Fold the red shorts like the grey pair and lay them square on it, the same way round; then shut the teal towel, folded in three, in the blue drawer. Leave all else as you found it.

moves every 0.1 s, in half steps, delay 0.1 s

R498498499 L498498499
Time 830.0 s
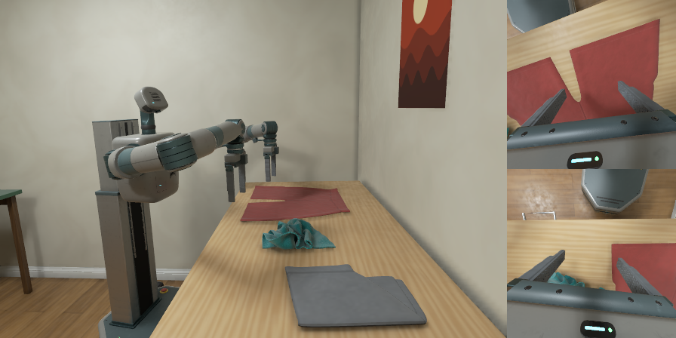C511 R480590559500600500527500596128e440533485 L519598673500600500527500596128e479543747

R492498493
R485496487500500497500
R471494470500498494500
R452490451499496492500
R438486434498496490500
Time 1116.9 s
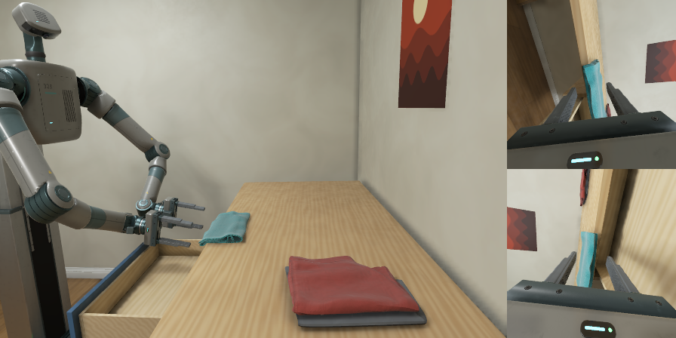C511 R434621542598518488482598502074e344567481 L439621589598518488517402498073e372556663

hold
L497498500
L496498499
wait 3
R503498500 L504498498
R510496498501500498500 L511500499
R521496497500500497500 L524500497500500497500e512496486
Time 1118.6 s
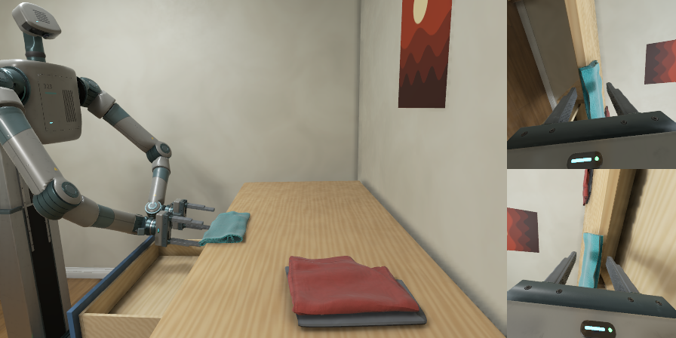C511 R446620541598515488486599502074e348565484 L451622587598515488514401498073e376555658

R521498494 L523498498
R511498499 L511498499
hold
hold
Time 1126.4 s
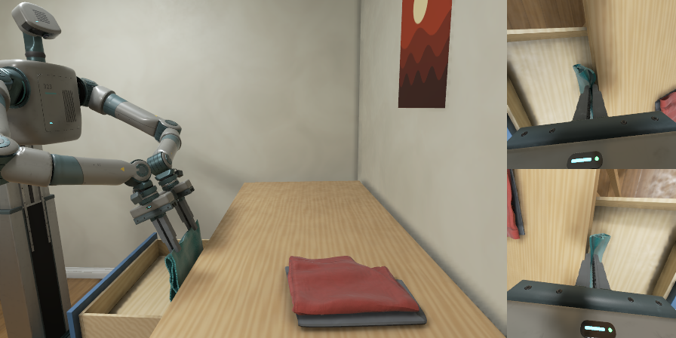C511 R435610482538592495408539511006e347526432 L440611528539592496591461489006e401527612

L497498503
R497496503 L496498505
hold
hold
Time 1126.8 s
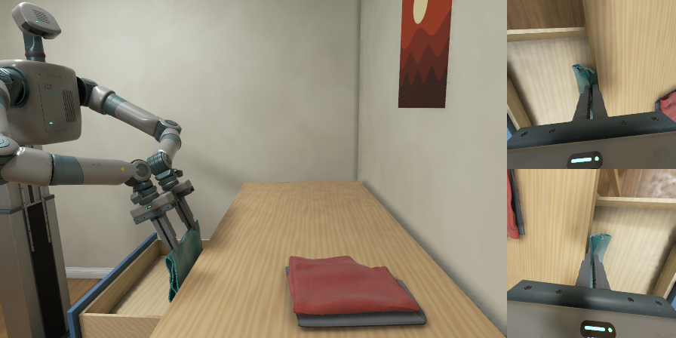C511 R435610482538592495408539511006e347526432 L440611528539592496591461489006e401527612

hold
hold
R497498503
hold
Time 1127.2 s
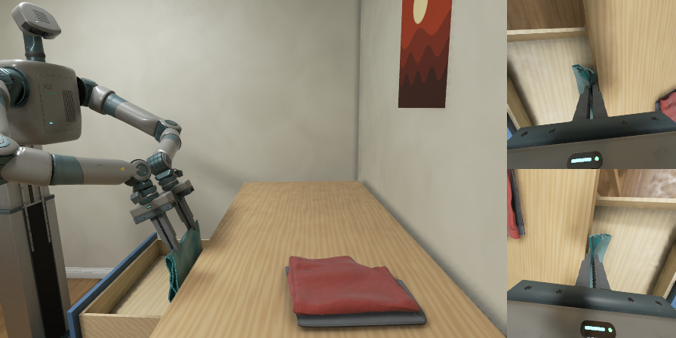C511 R435610482538592495408539511006e347526432 L440611528539592496591461489006e401527613

hold
R497500503502500501500 L497500503
R497504503 L497504503
R497510500 L497512503
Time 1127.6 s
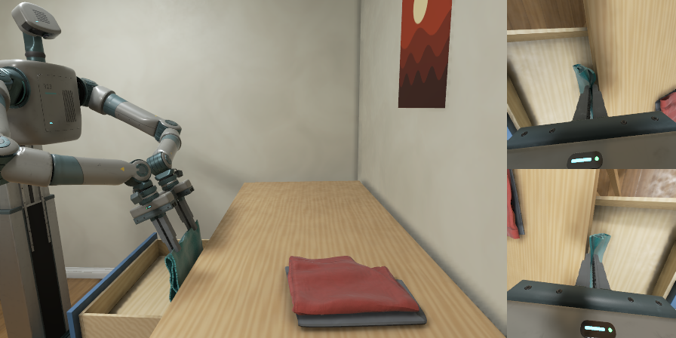C511 R435611482538592495408538511006e347526432 L440611528539592496591461489006e401527612

R496518502 L496518502
R493528502 L495528503
R492538503 L492536503
R487542502500502500500 L487542502
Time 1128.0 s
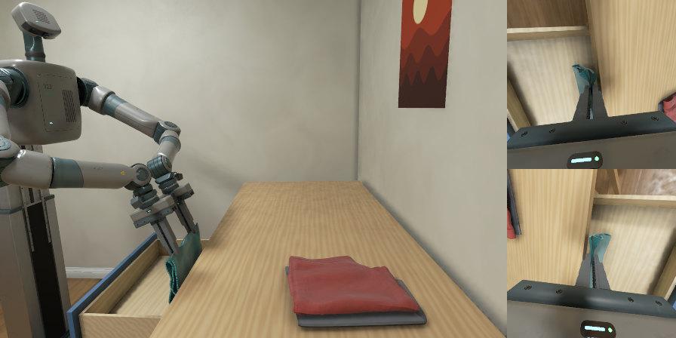C511 R435614482538592496408538511006e346528433 L440615528539592496591461489006e400528612

R486544504 L485542503497500500500
R480542504 L478542505
R472540505500500500500 L471538507
R465536507 L464536506
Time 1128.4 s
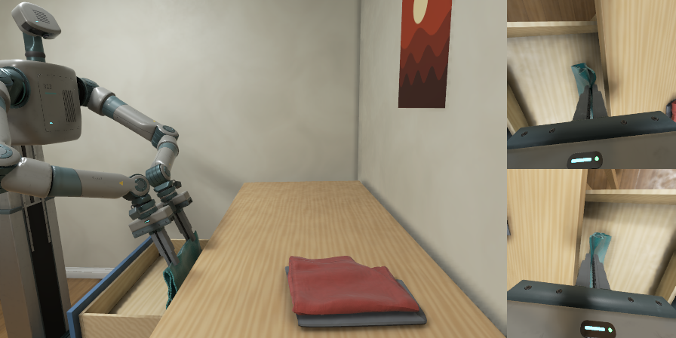C511 R432622482538592495408538512006e345531434 L437623529539592495591461489006e398533612

R458536506 L458536506
R458536506 L458536506
R458536506 L458536506
R459534507 L459534507
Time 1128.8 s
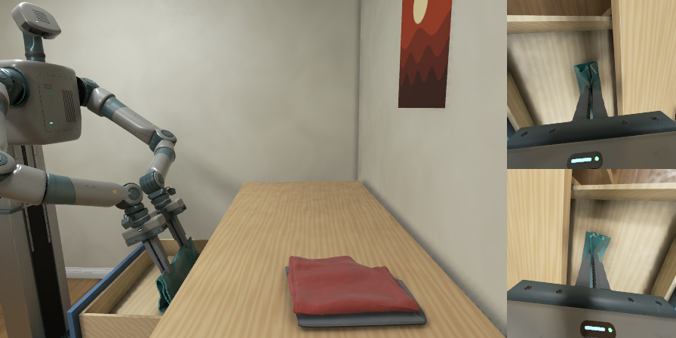C511 R426629483539592495409539512006e341535434 L431629529539592495591461489006e395538612

R457534508 L459532507
R458532506e483512498 L459532507e484518497
R458532506e483512498 L458532506e485518495
R458532506e483512501 L458534506
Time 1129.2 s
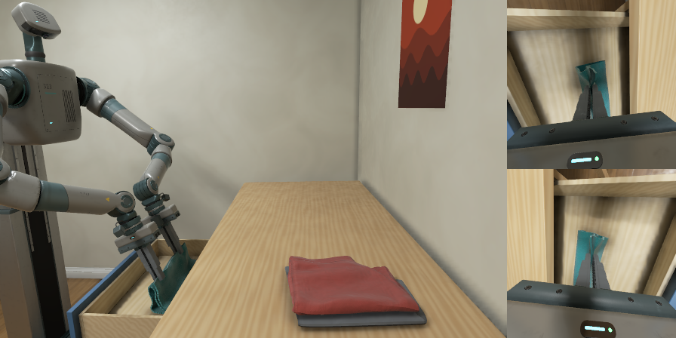C511 R419635484539592495409539512006e337538434 L424635530539592495591460489006e392542613

R458534509e480516502 L458534506
R457532508 L459532507
R458532509 L457532508
R457530508 L457530508
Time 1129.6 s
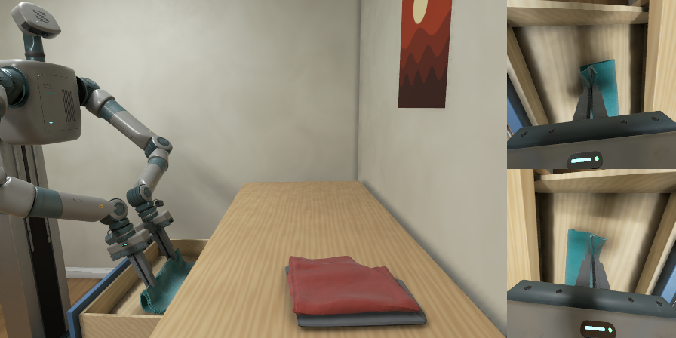C511 R412641485539592495409539512006e333540434 L417641531539592495591461489006e389545613

R459528507 L459526507
R462522507 L464522506
R469518505 L468518504
R475512505 L476512503
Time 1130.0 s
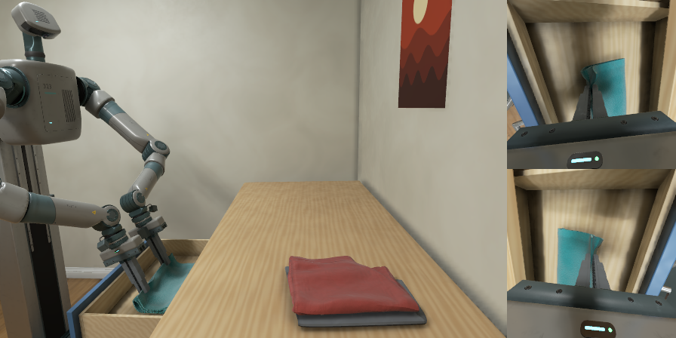C511 R406646486539592495409539512006e329543434 L411646532539592495591461489006e386549613

R482508503 L483508504
L489504504
hold
hold
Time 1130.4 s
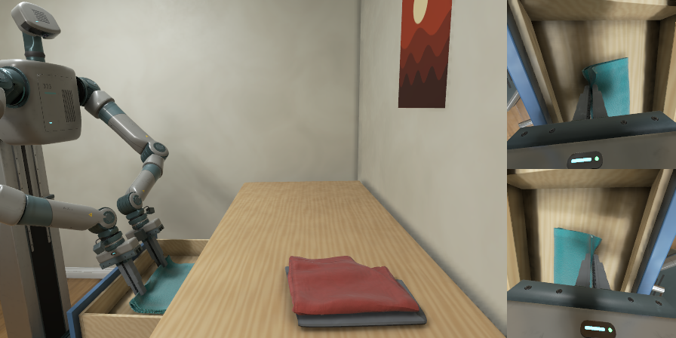C511 R403647486539592495409539512006e327544434 L408648532539592495591461489006e384551613

hold
R494496500500500500540 L496496502502500501540
R493492499500498503500 L494492500502500504500
R487486500500498506500 L492484501500500506500
R486478501501498508500 L487478502501500508500
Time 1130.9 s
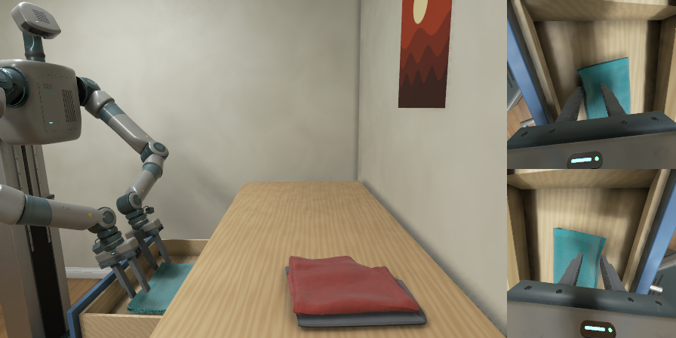C511 R402647486538592496408538511046e327544433 L407647532538592496592462489046e384551613

R485472503501500508500 L486472504501500508500
R486468504501500508500 L483470504502500510500
R486468504501500508500 L486468504502500510500
R489468504501500508500 L489468504502500510500
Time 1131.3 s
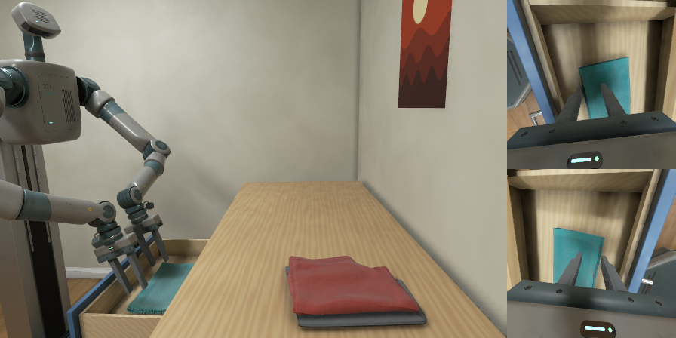C511 R400643486533594496406534511046e328541431 L405643532533594496594467489046e386549614

R493468502501500511500 L493466502501500508500
R495468503501500511500 L495466503501500508500e519478503
R496474502 L495472503501500508500
R496480502500500506500 L496480502501500508500
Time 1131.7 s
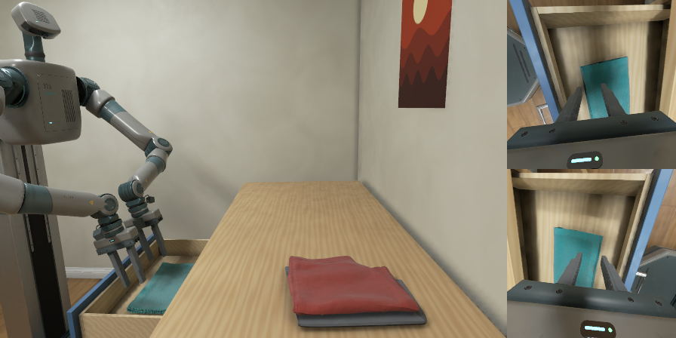C511 R399638486528596497405528511046e329538430 L404637532528596497595472488046e388547615

R496488502 L497488500
hold
hold
hold
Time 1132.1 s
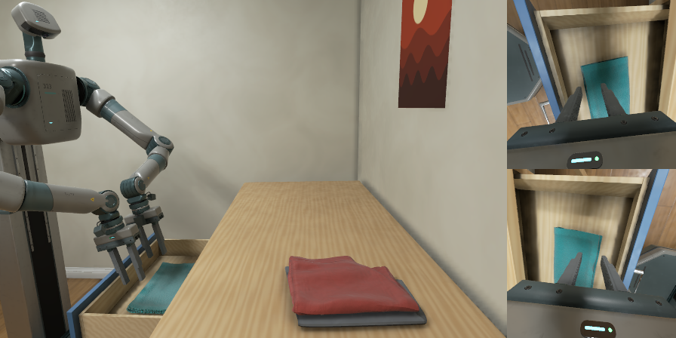C511 R399636486526597497404526511046e330537429 L404636532525597497596475488046e390545615

R499490502500500500460 L499492504500500500524
R499482502500500497460 L499484504
R497466503500500494469 L498468506
R496454505498500493500 L495454506498500499500
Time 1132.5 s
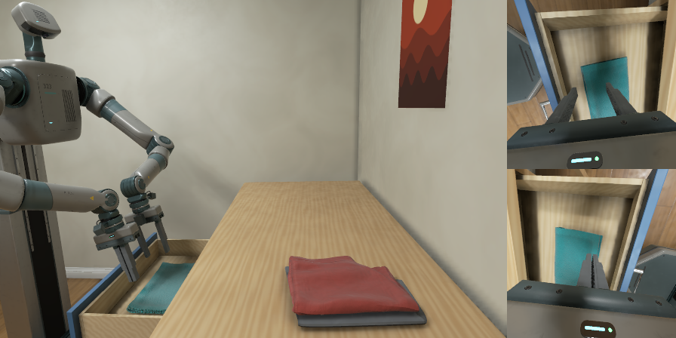C511 R399634486527596497404527511001e330536429 L404634533525597497596475488070e390544616

R491442508498500490500 L492440512
R487438510497502485500 L493430520500500497500
R476446516497500479500 L491426535
R465456523497500473500 L490428549500500497500
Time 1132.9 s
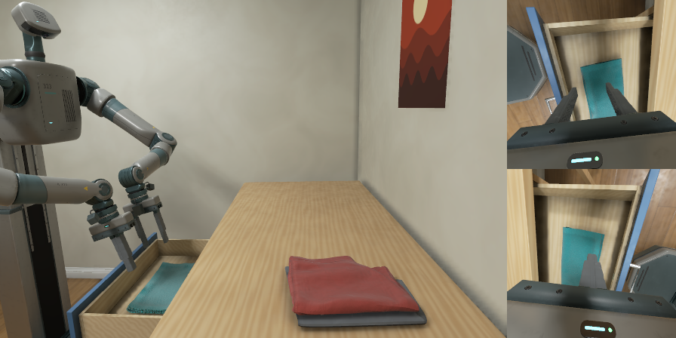C511 R397625487533594496406533511000e328534426 L403624535526596497596474489070e393541619

R450468528495500469500e452516491 L491434563500500497500
R439472534495500466500 L490440573e522470566
R433478538496500465500 L490448579500500497500e518470571
R432484539496500465500 L491454582
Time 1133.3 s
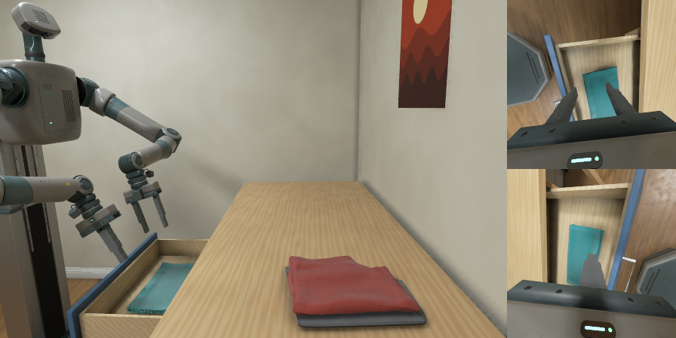C511 R389620492549587494414550510000e320536424 L402613545528596496595472489070e397537629

R434492541497500466500 L488462585501500498500
R435498542496500465500 L490464586501500498500
R437506543496500465500 L491468587
R438512542496500465500 L493470589500500497500
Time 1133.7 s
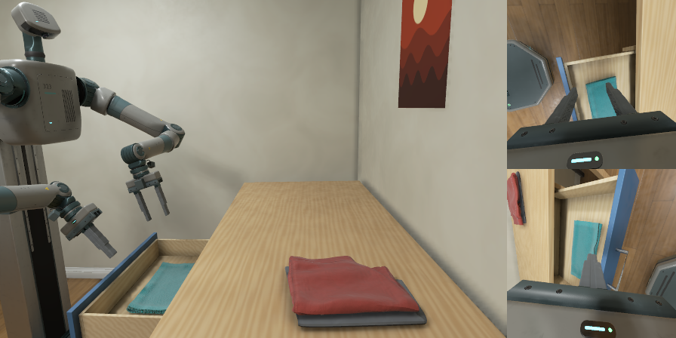C511 R378619498565575492425566509000e309543426 L400607559529596496595471488070e399532642

R448518542496500465500 L491474590
R458524540495500466500 L493476591
R471536543496500468500e467556554 L493480591501500498500
R481548544496500468500e478558560 L496482591
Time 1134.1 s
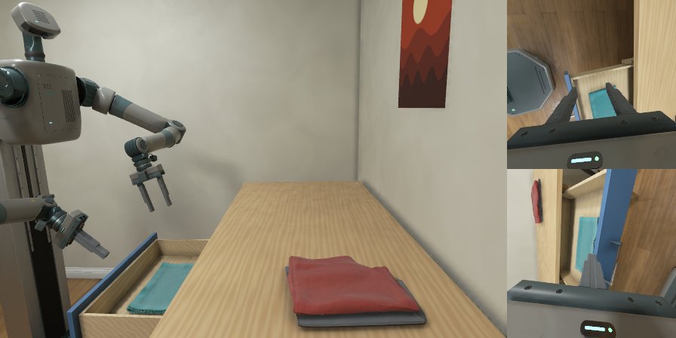C511 R369622505579560490440580507000e298553433 L399602574530595496595469488070e397529657

R493556539496500470500 L495484588
R503558534497500476500 L498486585e478466584
R517548523497500482500 L499488575e479468574
R527538515499500489500 L499490562e479474561
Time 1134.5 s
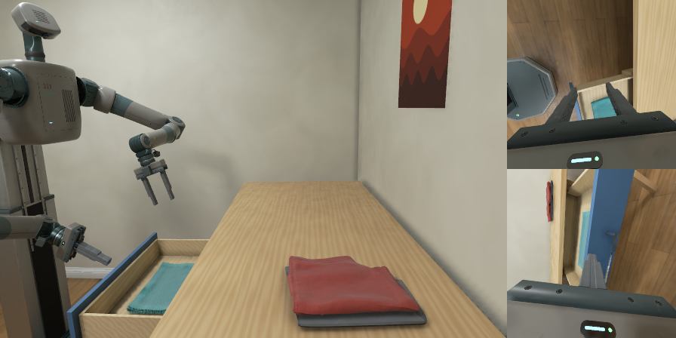C511 R368632512588546489454589506000e294562443 L398600589531595496594469488070e393524672

R529524506 L499494544e484482544
R523514501500500497500 L499496528
R511508499 L498498514
R504502498
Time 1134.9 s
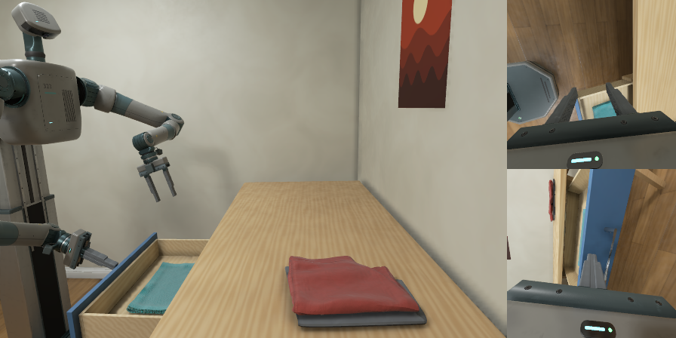C511 R373636513590542489458591505000e296566448 L399599597531595496594469488070e390520681

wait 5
R498500499 L498498499
hold
hold
R500500500
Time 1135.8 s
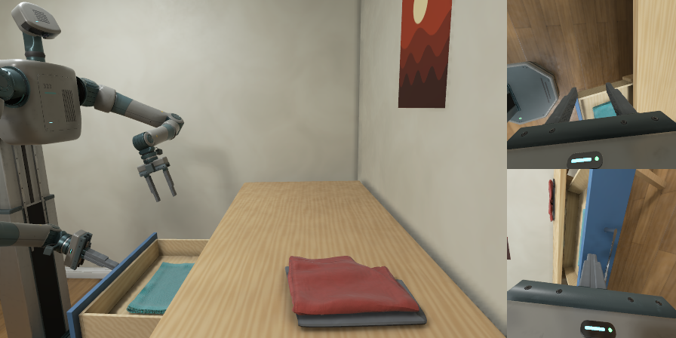C511 R373637513590542489458591505000e297566448 L399599597531595496594469488070e390520682

R503500500
R506498500
R510498498
R514498499
R518498497
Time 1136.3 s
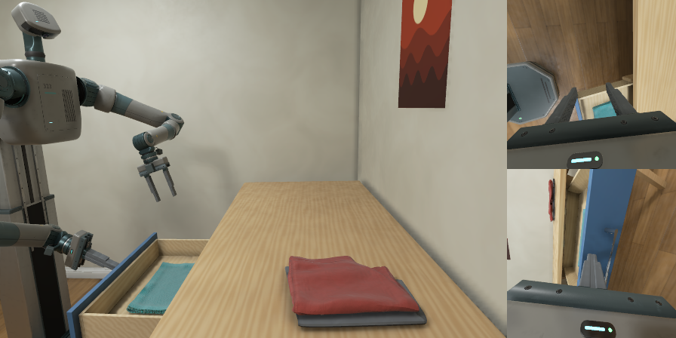C511 R374637513590542489458591505000e297566449 L399599597531595496594469488070e390520682

R524498497
R528498498
R541498495 L498500499
R553498493
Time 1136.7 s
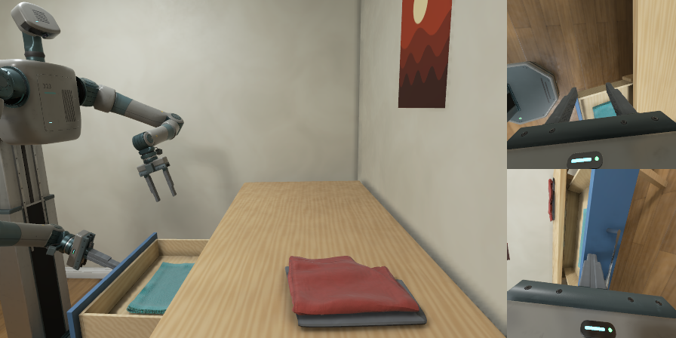C511 R376637512590543489457590505000e298566448 L398599597531595496594469488070e390520682

R562498492
R565498492e538498501 L502500501
R567498492
R567498492
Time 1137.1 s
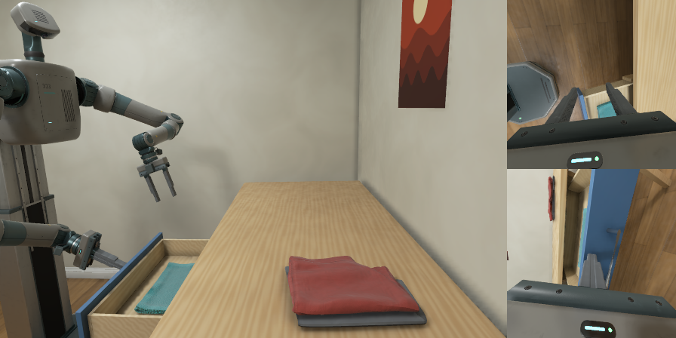C511 R383637511590543489457590505000e302565448 L399599597531595496594469488070e390520682

R569498490
R570498492
R570498492
R570498492
